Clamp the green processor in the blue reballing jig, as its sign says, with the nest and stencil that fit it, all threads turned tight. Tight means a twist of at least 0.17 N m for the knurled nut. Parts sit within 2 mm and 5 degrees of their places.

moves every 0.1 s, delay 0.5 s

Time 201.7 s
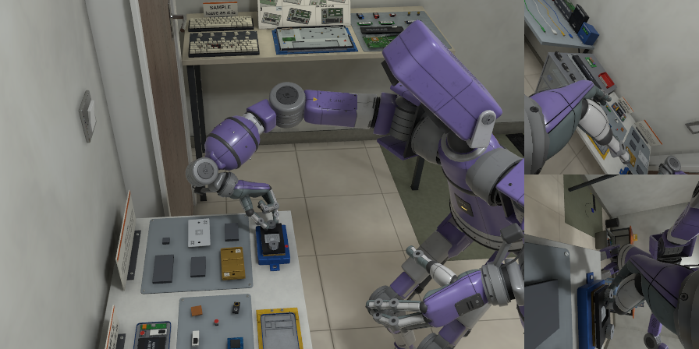C539 R498745502547570447577496563006t515533624i516564625m506543569r490540562e510689554 L547671392435531569562469572096t515512623i521394624m504394625r487393622e631714388

R502500501500517500500
R502500501500517500500m500501498r500501499
R502500501500518500500
R502499500500517500500t507534484i504469485m500501499r500501499
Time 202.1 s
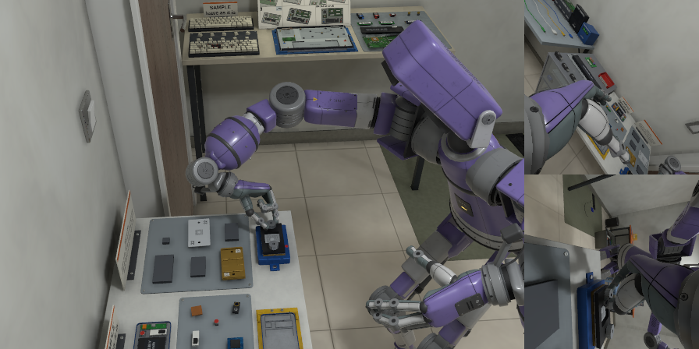C539 R498745502545571445580496560006t515533624i517564625m507543566r490541558e510689556 L547671392435531569562469572096t515512623i521394624m504394625r487393622e631714388

R501499500499511500500
R500499499
Rt509536483i504471487
hold
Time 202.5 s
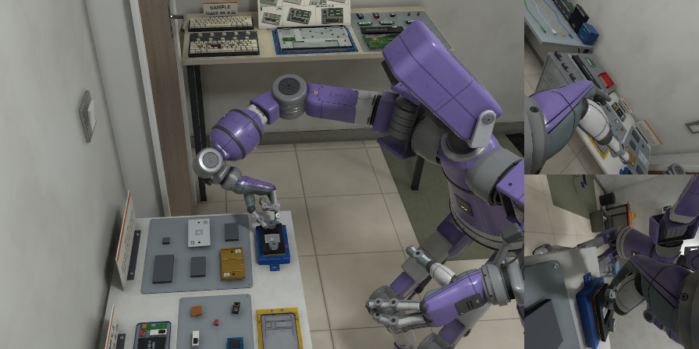C539 R498745502530571436592495538007t512531624i517563624m507544563r490542556e512689567 L547671392435531569562469572096t515512623i521394624m504394625r487393622e631714388

R501500497500501500500
R502500495500507500500
R503500494500513500500e507497516
R503499494499516501500e509497520
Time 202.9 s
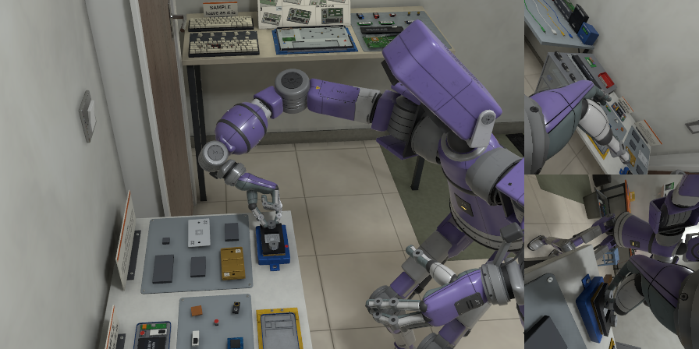C539 R498745503524571433595495529007t514531624i517562624m507544563r490543556e514689572 L547671393435531569562469572096t515512623i521394624m504394625r487393622e631714388

R502499494499516500500
R501500497500510500500
hold
hold
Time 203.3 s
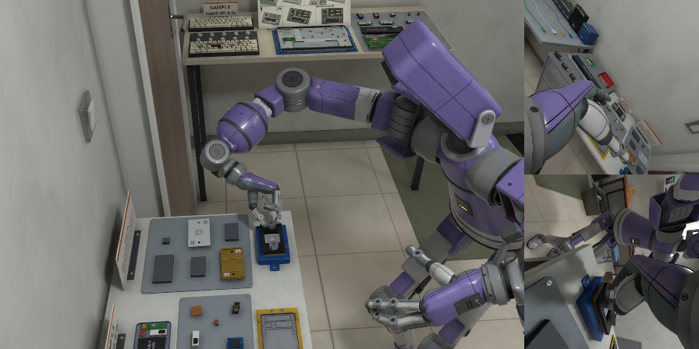C539 R498745503518571432598495520007t513531624i516563624m507544563r490543556e516689575 L547671393435531569562469572096t515512623i521394624m504394625r487393622e631714388

hold
R501500498499507500500
R502500499499514500500
R502500499500517500500
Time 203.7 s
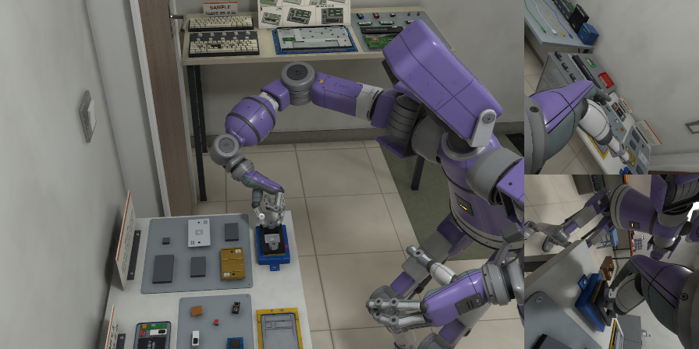C539 R499744502507571430600496506007t515532624i515563624m507544563r490543556e518688581 L547671393435531569562469572096t515512623i521394624m504394625r487393622e631714388

R502501501500515500500
R502501502500510500500
hold
hold
R501500502t505526490i504477491
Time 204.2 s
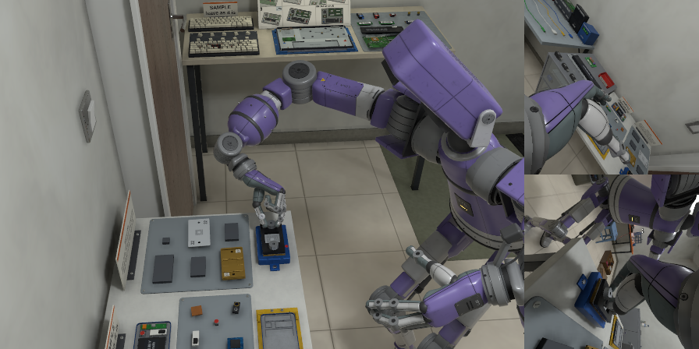C539 R498744501498570429600496493006t516533624i515563624m507544563r490543556e522689587 L547671392435531569562469572096t515512623i521394624m504394625r487393622e631714388

Rt501509498i501492498
R501499502t500499500i500501500
R500498502i500501500
R500494501t500499499i500502500
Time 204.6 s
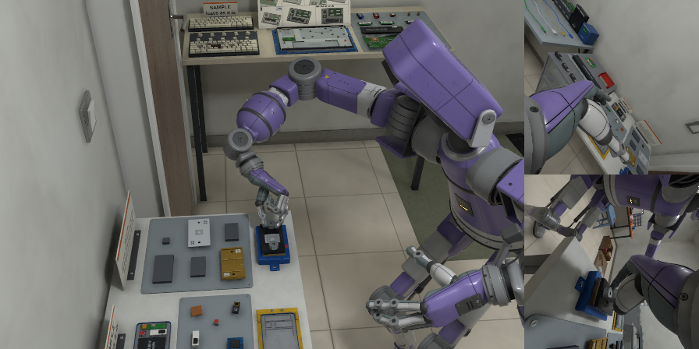C539 R498744501489570430598496481006t515533623i515563624m507544563r490543556e524690590 L547671392435531569562469572096t515512623i521394624m504394625r487393622e631714388

R500489501t500499500i500502500
R503484501500498500500t500494500i500505500m500500502r500499502
R505479502500495500500t501487500i500512500m500499506r500499505
R509476503501491501500t501483500i500517500m500498507r500498507
R514474505501488501500t501485500i500515500m500499507r500498506
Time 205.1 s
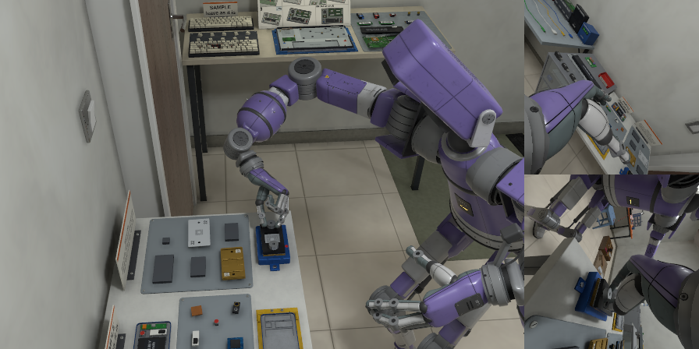C539 R498744502490570430598496481010t514530624i515565625m507544563r490543556e524689590 L547671392435531569562469572096t515512623i521394624m504394625r487393622e631714388

R519473506500485502500i500508500m500500505r500499505e501490499
R521474507500484502500t500496500i500502500
R520477506500485501500m500501502
R516481505500487501500r500500501
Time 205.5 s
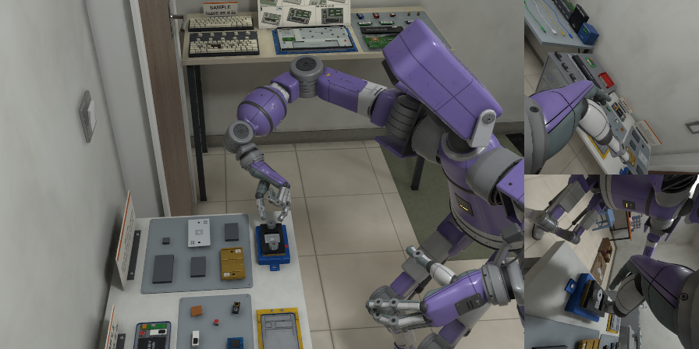C539 R500736502493570429599496486023t515521624i515574625m507544567r490541559e525688591 L547671392435531569562469572096t515512623i521394624m504394625r487393622e631714388

R511485503500490501500
R507490502500493500500
hold
R500498500
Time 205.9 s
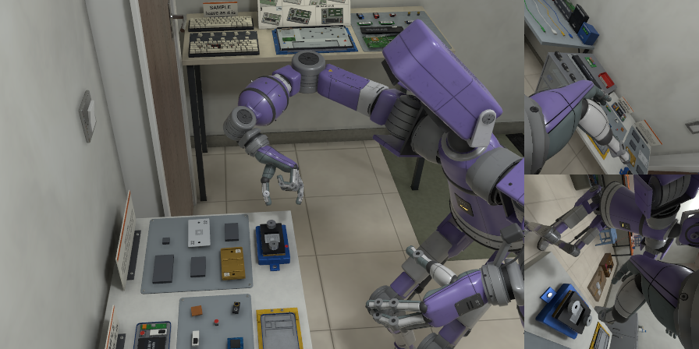C539 R509725505506571430600499507040t515510624i515585625m507543573r490540565e525684591 L547671392435531569562469572096t515512623i521394624m504394625r487393622e631714388

hold
hold
hold
hold
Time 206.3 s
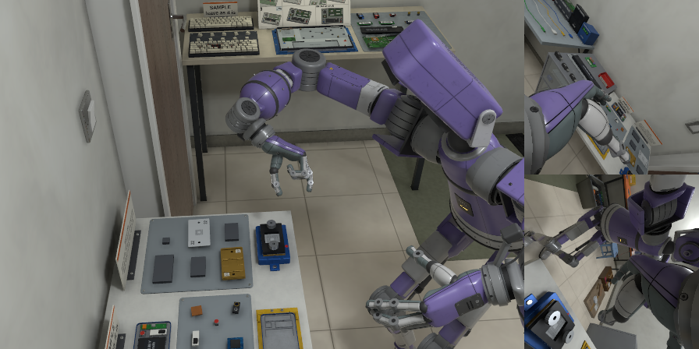C539 R513719506514571431598500520040t515509624i515585625m507544574r490540566e525683590 L547671392435531569562469572096t515512623i521394624m504394625r487393622e631714388

hold
hold
hold
hold
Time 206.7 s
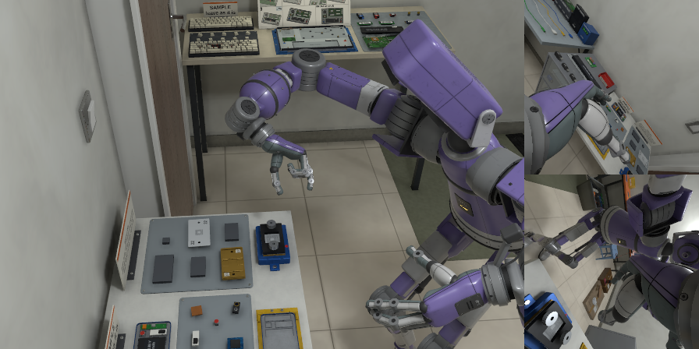C539 R513719506515571431598500520040t515509624i515585625m507544574r490540566e525683590 L547671392435531569562469572096t515512623i521394624m504394625r487393622e631714388

hold
hold
hold
hold
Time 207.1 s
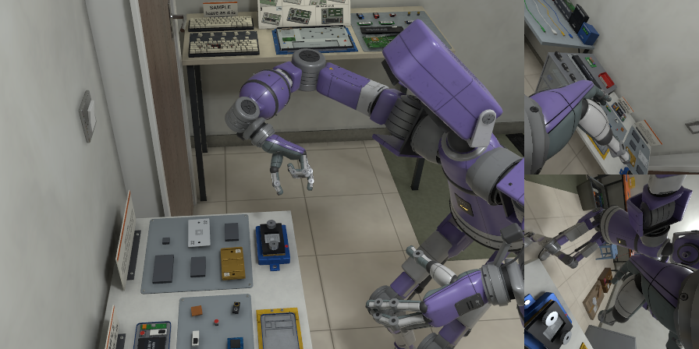C539 R513719506515571431598500520040t515509624i515585625m507544574r490540566e525683590 L547671392435531569562469572096t515512623i521394624m504394625r487393622e631714388

done
